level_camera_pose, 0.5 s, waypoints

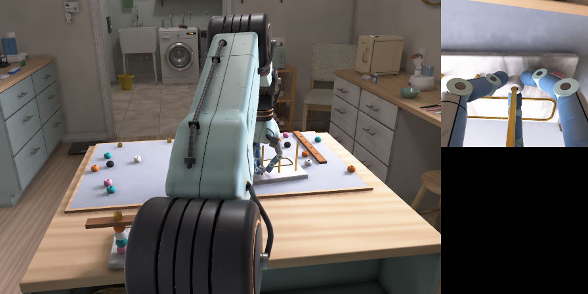R 113 466 976, 4 100 4, -96 2 28, 18, tips 0 -17 146, 16 8 147, -14 9 147. Base. Camera 516, 0 38 92, 100 1 0
R528616494504600504404502528018t500500500i500500500m500500500 B500500500

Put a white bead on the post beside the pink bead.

R528619494504600504404502528003t500505498i493497497m506496496
